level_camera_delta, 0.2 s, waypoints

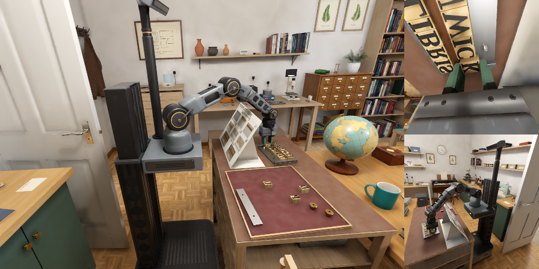R 395 524 1128, 0 100 0, -99 0 -17, 33. Base. Camera 574, -1 38 93, 100 3 0

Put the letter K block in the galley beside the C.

R503507500500500500494 B500500500
